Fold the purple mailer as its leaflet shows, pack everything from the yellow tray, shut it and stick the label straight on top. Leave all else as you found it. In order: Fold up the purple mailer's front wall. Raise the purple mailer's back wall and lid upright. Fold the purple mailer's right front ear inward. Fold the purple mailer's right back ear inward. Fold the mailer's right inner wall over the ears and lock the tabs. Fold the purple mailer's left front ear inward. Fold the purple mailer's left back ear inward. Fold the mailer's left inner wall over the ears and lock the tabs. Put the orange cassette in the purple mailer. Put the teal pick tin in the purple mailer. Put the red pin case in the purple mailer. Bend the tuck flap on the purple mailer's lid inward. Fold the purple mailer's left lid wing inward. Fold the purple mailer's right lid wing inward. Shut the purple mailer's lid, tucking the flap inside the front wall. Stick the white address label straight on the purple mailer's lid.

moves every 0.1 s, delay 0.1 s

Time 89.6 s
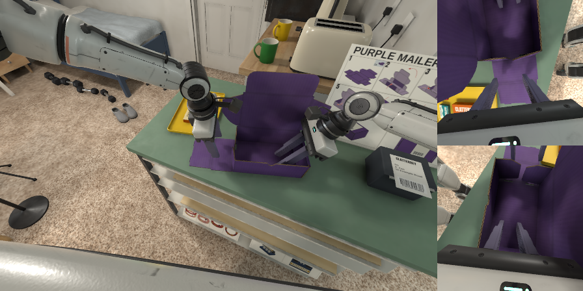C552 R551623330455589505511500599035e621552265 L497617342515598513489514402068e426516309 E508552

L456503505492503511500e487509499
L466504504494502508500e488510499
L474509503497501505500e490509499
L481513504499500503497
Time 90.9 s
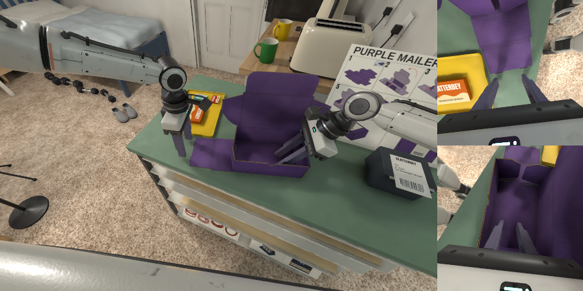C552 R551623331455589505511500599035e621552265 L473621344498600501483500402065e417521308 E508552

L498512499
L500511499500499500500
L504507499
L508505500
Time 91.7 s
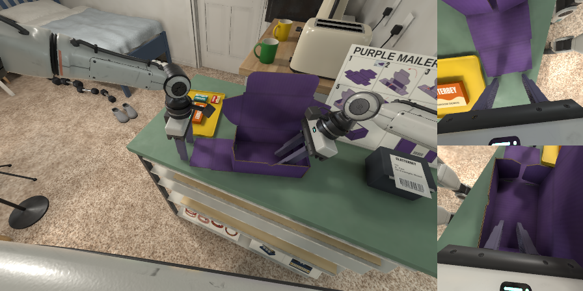C552 R551623331455589505511500599035e621552265 L474624343497600501483500401065e419523309 E508552

L506501501505500497500
L507500501507500495500
L507500500505498495500e487502496
L507501500501496496500e491507498
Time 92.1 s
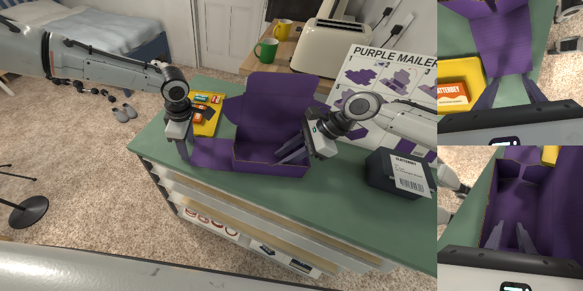C552 R551623331455589505511500599035e621552265 L475623343499600508484508402065e417521307 E508552

L506502500499496496500
L506501500500496496500
L506495500503497499500
L506489500506498501500
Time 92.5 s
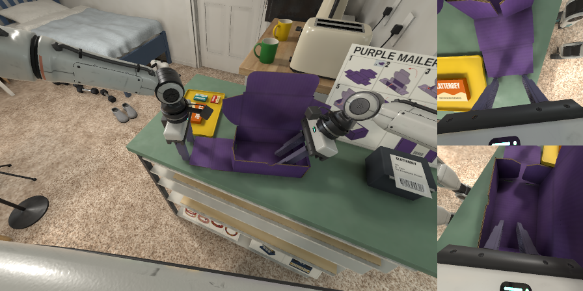C552 R551623331455589505511500599035e621552265 L475623342503599510490510401065e413522306 E508552

L508484499508500497500
L511482499509501491500
L514485499506502487500
L516489501503502486500
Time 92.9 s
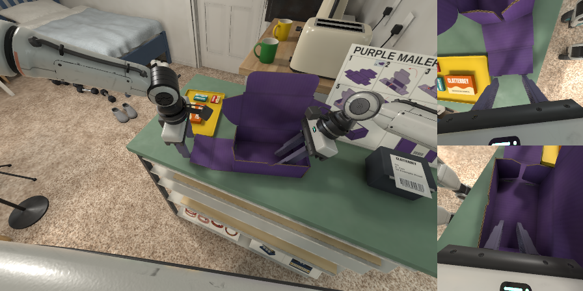C552 R551623331455589505511500599035e621552265 L476617342506597522491523403064e410518304 E508552

L519498503501500486500
L523508505500499488500
L521518506499499491500e502512504
L520523504499500492500
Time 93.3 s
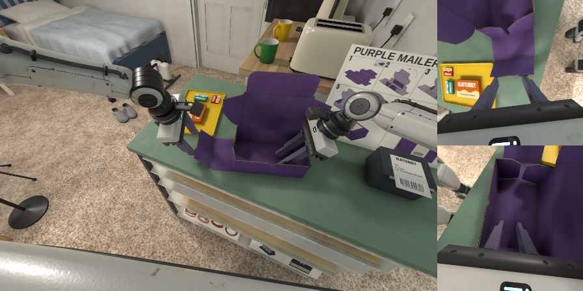C552 R551623331455589506512500599035e621552265 L481614343523594525494527404065e403521301 E508552

L515517503500500495500
L513508501501499496500
L512501501502499497500
L511501500502499498500
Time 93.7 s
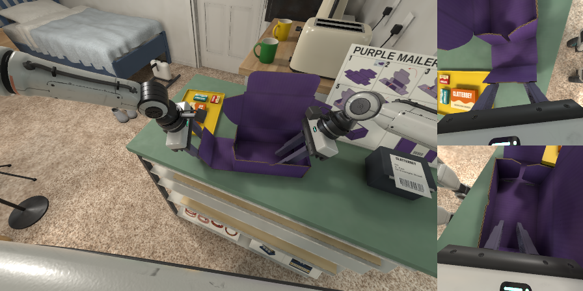C552 R551623331455589506512500599035e621552265 L488620343531592525497528404065e404525303 E508552

L509499500502499500500
L506495500502499501500
L505491500502499502500
L504489501502499504500
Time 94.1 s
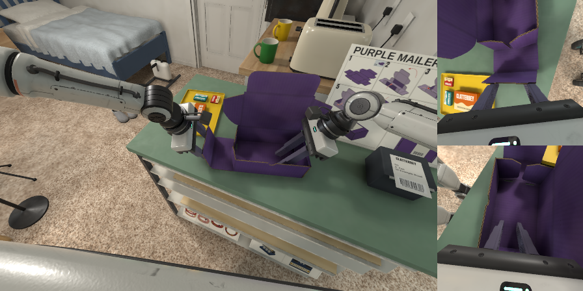C552 R551623331455589506512500599035e621552265 L492619343532590529498531405065e405525303 E508552

L504487501502499506500
L506485501502498507511e516482504
L508483502498494504500
L509481503494489501515
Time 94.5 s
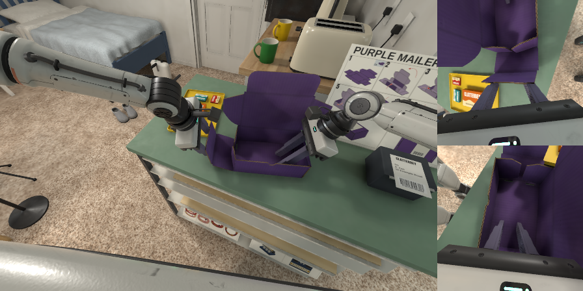C552 R551623331455589506512500599035e621551265 L493613342525591533497535406065e410520305 E508552

L510483504492486497500
L510489503491485496505
L509492504491485495500
L510494504491485494500
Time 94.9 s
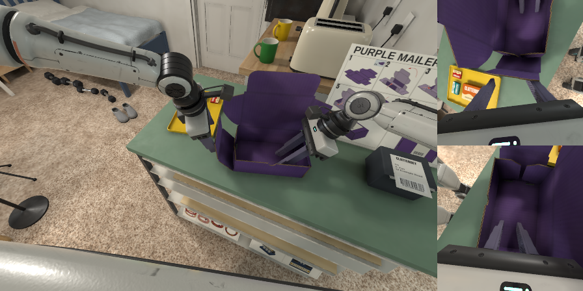C552 R551623331455589506512500599035e621551265 L497605343521594527516524404085e415516306 E508552

L511496503491484494500
L512498503490484495500
L514500502491485495500e508501503
L514503500491485494500e507502503
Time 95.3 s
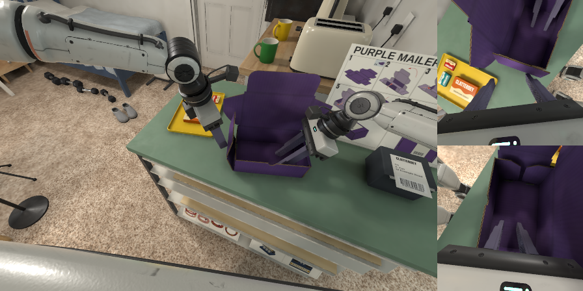C552 R551623331455589506512500599035e621551265 L501603343524595519539509408085e417518307 E508552

L514506500491485494500
L515508499492486494492
L515511499493489494500
L517511500495492495482
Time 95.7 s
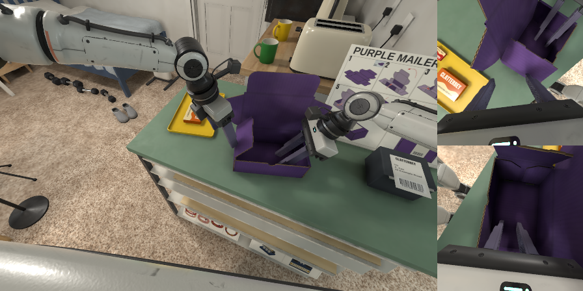C552 R551623331455589506512500599035e621552265 L507605342528595512558493419084e420520308 E508552

L517511500497495497500
L517512503499496499500
L520511501502497501500
L522510501505498503500
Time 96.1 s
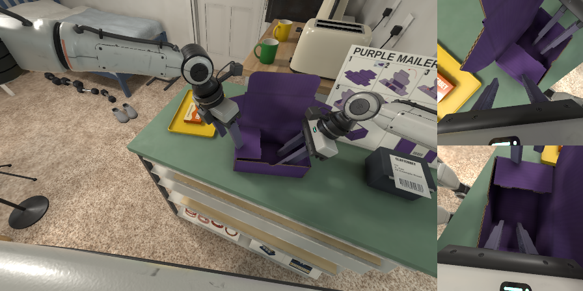C552 R552623331456590506512500599035e621552265 L512607340532594507563484424065e423524310 E508552

L517514500509498507500
L505512503512498510500e528482500
L500509504512499511500
L499507504511499510500
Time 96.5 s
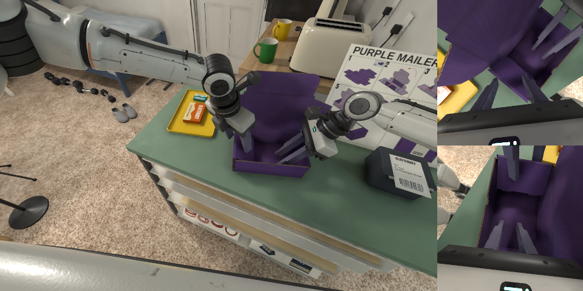C552 R551623331455589506512500599035e621552265 L518610339523595519566499425067e434519311 E508552

L499506503507500507500
hold
L498502503500500501500
hold
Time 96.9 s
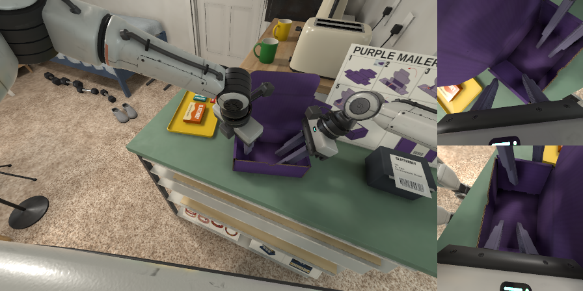C552 R551623331455589506512500599035e621551265 L518611340514594530565513426067e441516310 E508552

hold
R501520497 L500503502505500505500
R502519497 L500503503511499509500
L501503503514499511500
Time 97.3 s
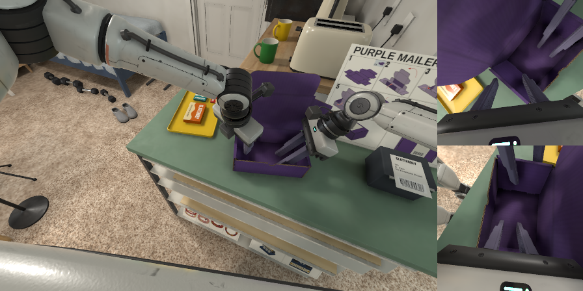C552 R551623331455589506512500599035e621551265 L518611340512594532566517426067e443515310 E508552

L500502503514500511500
L500501503513502512500
L498502504512503513500
L498502504511504514500
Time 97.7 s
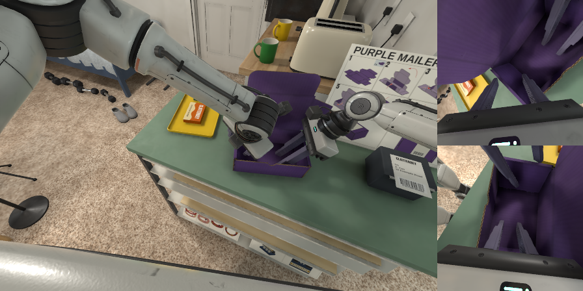C552 R551623331455589506512500599035e621552265 L518611340497586552560542433067e457513308 E508552

L498501504510506514500e523510496
R503519496 L499501504506508514500e512515500
R504519496 L498502504501510515500e505515502
R505519496 L496503505499511516500e499516504
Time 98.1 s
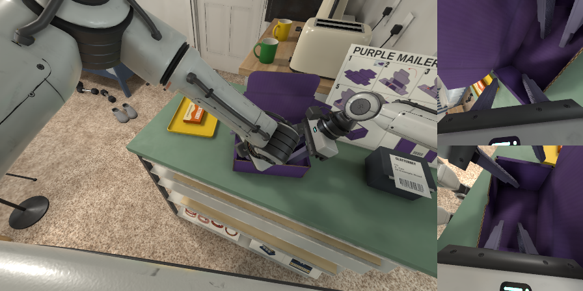C552 R551623331455589506512500599035e621552265 L518611341487576564544562436067e467516306 E508552

R507519496 L494503505498511516500e499512503
R508519496 L491503505498511515500e501506501
R509520496 L490503506498510514500e500505501
R510520496 L484503505498506511500e495506503
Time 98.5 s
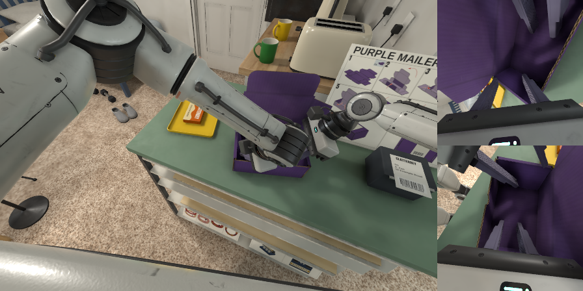C552 R551623331453588506512500599035e621552264 L520610341484574565520567429067e468520306 E508552

R511520496 L480503506e489506505
L481504506
R512520495
hold
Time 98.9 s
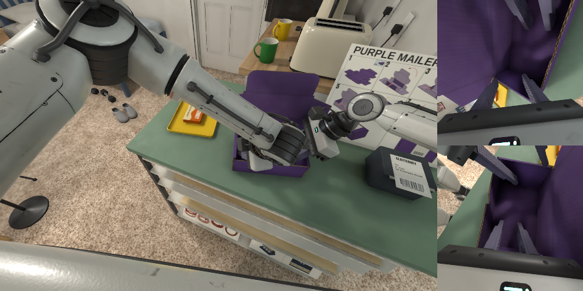C552 R551623331452588506512499599035e621552264 L518610342485574565512567427067e465522308 E508552

hold
hold
hold
L486505505
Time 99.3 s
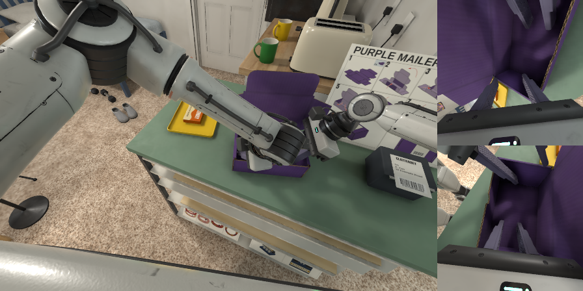C552 R551623331452588506512499599035e622552264 L518610342484574565512567427067e464522308 E508552

hold
hold
hold
hold
